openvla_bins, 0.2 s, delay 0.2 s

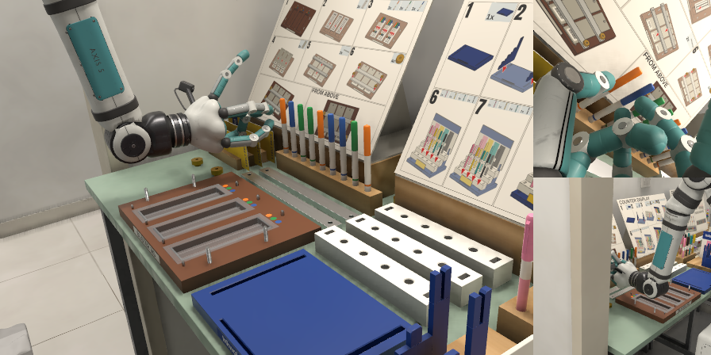R -9 -117 974, 90 -20 38, 43 32 -84, 28, tips 0 -25 147, 110 -36 130, 12 17 147, -12 17 147, 20 7 93. Base. Camera 392, -9 -92 -39

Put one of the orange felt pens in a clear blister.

135 127 131 128 128 128 45 128 128 128 128 128 128 128 128 128 128 128 128 128 128 128 128 128 128
